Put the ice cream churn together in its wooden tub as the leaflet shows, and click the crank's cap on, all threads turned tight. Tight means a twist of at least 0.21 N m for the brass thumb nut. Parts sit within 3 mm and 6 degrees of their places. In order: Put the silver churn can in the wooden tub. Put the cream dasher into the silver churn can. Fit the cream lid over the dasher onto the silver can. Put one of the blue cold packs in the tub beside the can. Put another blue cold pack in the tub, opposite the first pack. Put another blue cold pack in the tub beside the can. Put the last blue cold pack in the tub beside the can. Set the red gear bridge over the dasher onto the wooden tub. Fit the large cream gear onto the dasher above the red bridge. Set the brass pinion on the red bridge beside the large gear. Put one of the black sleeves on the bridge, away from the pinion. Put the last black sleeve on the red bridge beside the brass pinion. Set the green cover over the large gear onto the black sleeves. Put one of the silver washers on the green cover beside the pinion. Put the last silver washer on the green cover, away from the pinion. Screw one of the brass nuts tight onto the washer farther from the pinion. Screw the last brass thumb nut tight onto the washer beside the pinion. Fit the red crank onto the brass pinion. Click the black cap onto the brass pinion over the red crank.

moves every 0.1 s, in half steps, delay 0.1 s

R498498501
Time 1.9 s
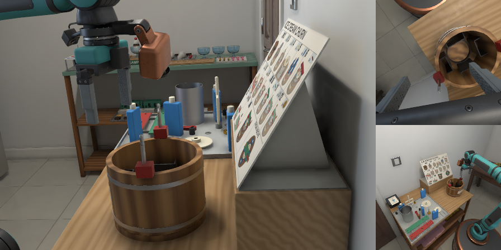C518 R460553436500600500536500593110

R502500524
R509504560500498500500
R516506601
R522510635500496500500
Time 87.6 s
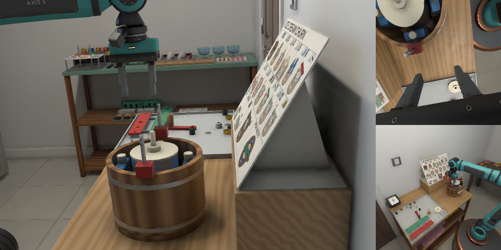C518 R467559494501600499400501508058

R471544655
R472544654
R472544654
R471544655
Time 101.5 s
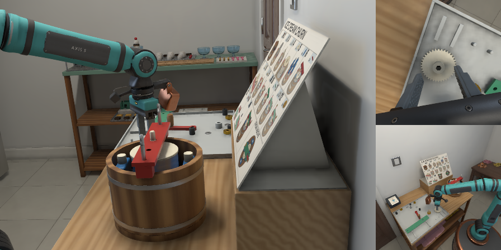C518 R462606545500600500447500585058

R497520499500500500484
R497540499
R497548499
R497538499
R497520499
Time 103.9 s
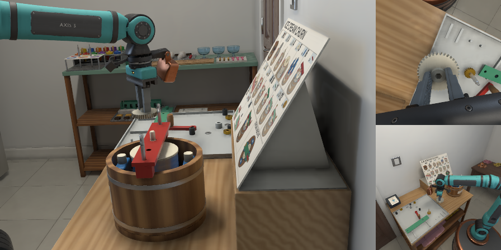C518 R463579535500600501447499585026

R521396371
R523414358
R525430350498498501500
R526444343498496501500
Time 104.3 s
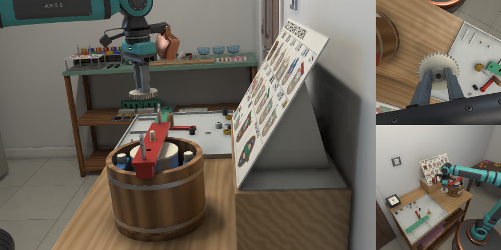C518 R466561515500600501446499584026

R528452339
R527456337497496499500
R527458337
R527466337497496499500
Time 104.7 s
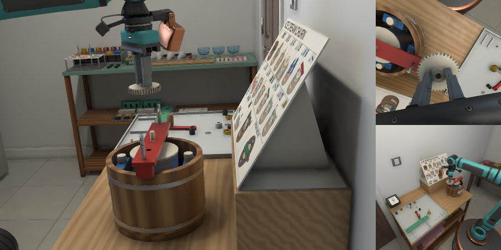C518 R471552489500600501444499583026

R528480339497496499500
R526522352
R521562375
R513590417497498499500
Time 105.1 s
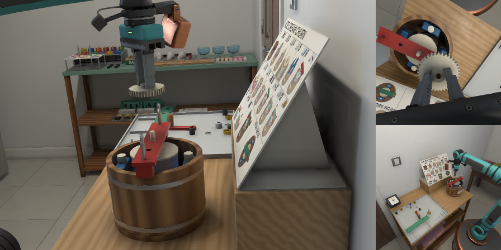C518 R475548463500600501442499582026

R507592455
R502566483
hold
hold
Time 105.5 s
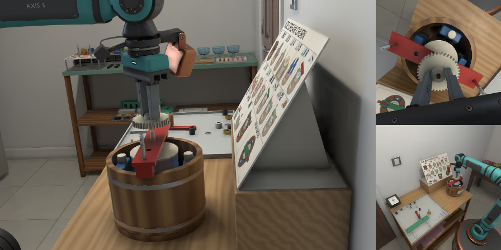C518 R477562452500600500442500581026

R498500501
hold
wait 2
R498502501501500502500
R498506501
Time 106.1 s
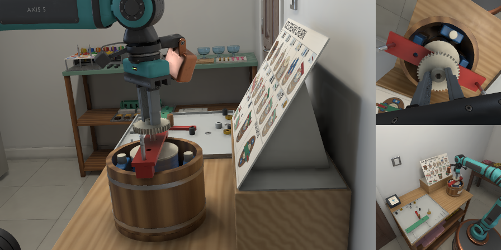C518 R477564452500600500442500581026

R498510501
R498514501
R498520501
R498526501
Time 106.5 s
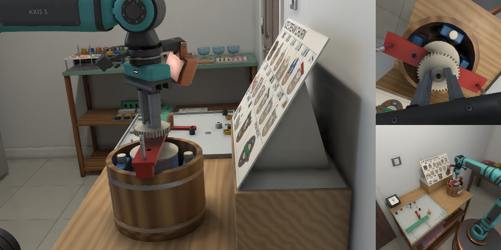C518 R477566452499600500442499581026

R498526501
R498522501
hold
hold
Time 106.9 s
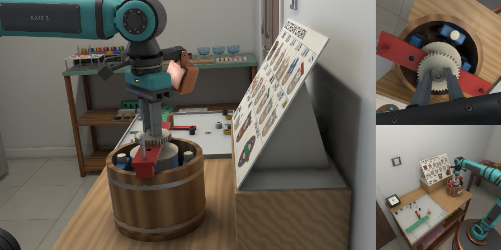C518 R477570452499600500442500581026

hold
R497502499500500500515
hold
hold
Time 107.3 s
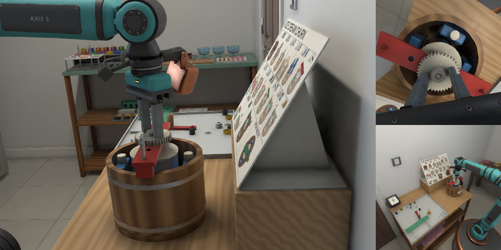C518 R477571452499600500442499581041

hold
R498492501
R498462504
R496426514
R493400545
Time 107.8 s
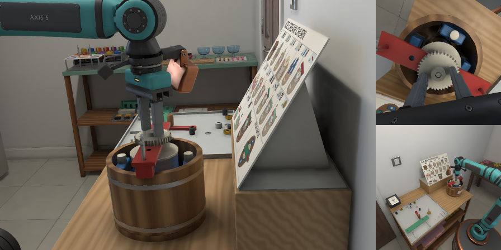C518 R477568452499600500442500581041

R492398583
R490434621
R488474645
R486510658
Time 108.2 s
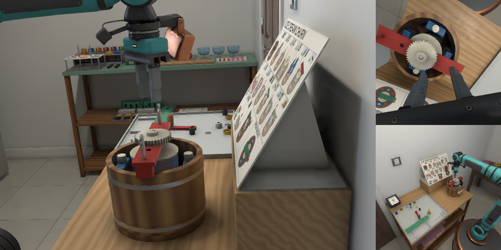C518 R476554466500600500442500581041

R485526663
R485534663
R485536663
R485536663
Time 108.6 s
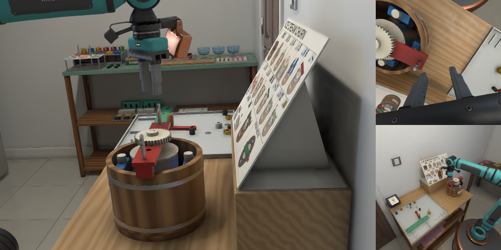C518 R475558493499600499442500581041

R486534665
R486536665
R486536665
R486538662502500499500
